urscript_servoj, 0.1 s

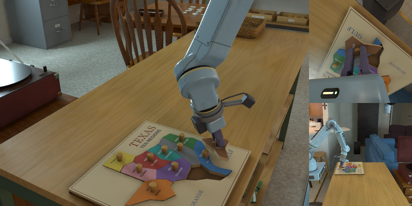R joints 1 35 20 128 -46 52 -15, 393 49 77, -26 -28 -93, -73 68 0, 14. Torso joints 518. Base. Camera 205 698 530, 44 -77 -47, -87 -49 0
servoj([0.0194, 0.6050, 0.3508, 2.2301, -0.8015, 0.9009, -0.2589])
rq_move(205)
set_torso([0.518])
set_base([0.000, 0.000, 0.0000])

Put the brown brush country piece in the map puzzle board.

servoj([-0.0441, 0.6025, 0.3856, 2.2553, -0.9537, 0.8912, -0.3458])
rq_move(255)
